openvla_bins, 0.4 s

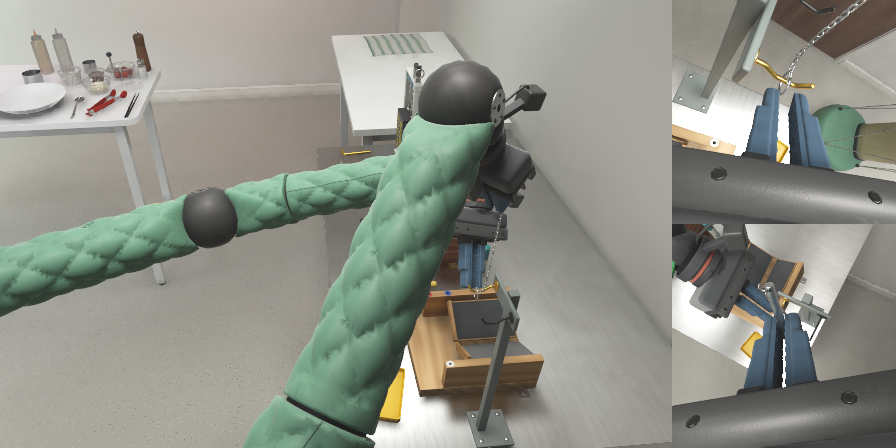R 217 -32 737, 42 45 79, 67 43 -60, 4. L 228 96 922, -7 99 -15, -93 -12 -34, 10. Camera 981, -1 -80 -60

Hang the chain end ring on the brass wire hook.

120 153 143 128 128 128 0 122 111 138 131 126 122 44
